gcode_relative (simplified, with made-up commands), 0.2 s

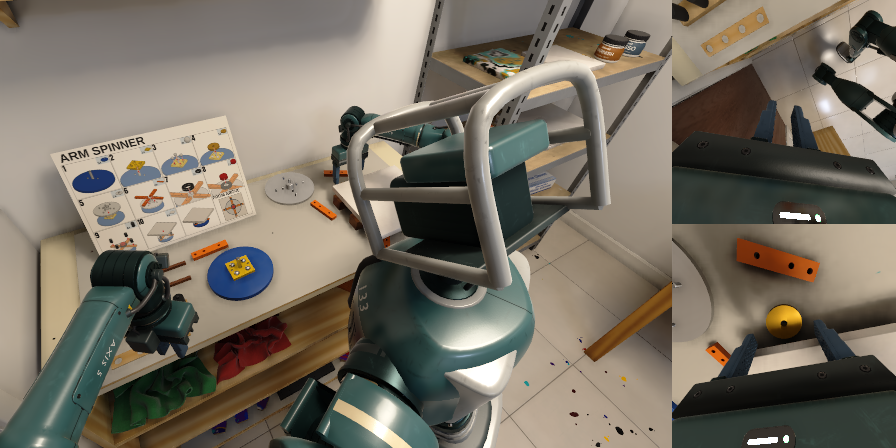R 430 -515 61, 0 0 -100, -49 -87 0, 80. L 389 221 187, 0 0 -100, -92 -38 0, 22. Base. Camera 41 331 771, 31 -63 -71, -87 -49 5

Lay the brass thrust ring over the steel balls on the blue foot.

T1 G91 G1 X-0.5 Y0.4 Z-19.9
